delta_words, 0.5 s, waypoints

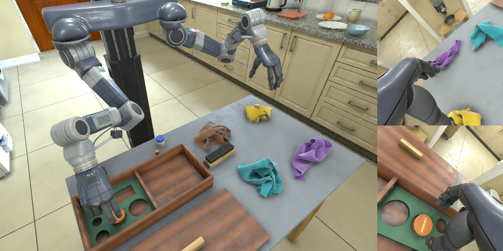R -236 556 309, 0 100 0, 53 0 -85, 58, tips 15 10 124, 24 83 125, 6 84 125, -10 40 66, -21 39 60. L 286 425 772, 0 100 0, -53 0 85, 96, tips 15 12 123, 21 -106 124, 4 -106 125, -13 -107 122, -28 -104 102. Base. Camera 654, -2 65 76, 100 3 0

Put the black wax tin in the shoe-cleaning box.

R left 29 up 11 away 41 tipaway 0 open 22t500489500i500513500m500512500r500500500l500500500 L right 0 tipaway 0 B500500500
